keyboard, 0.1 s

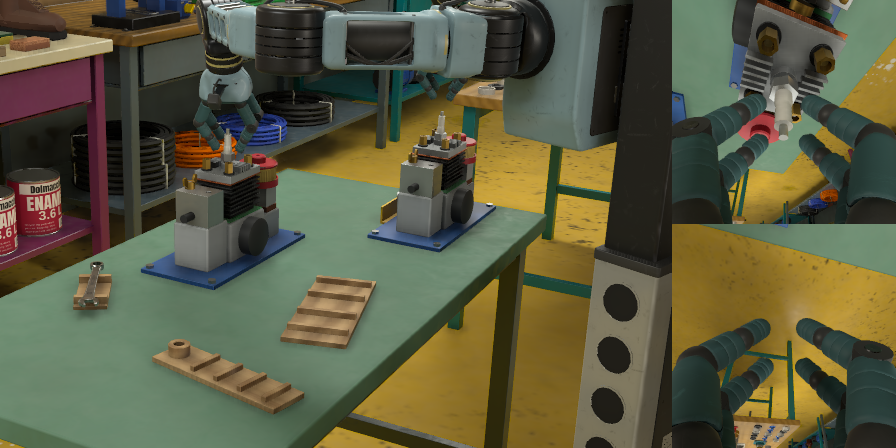R 233 428 2149, 7 96 29, -97 0 23, 19, tips 19 -18 131, 19 17 131, -19 17 131, -19 -17 131. L -164 445 1752, 4 96 28, -99 0 15, 26, tips 18 21 131, 19 -21 131, -19 -21 131, -19 21 131. Base. Camera 648, 1 32 95, 100 -3 0

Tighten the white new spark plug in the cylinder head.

R> x1 L> a4 s1 q13 x1
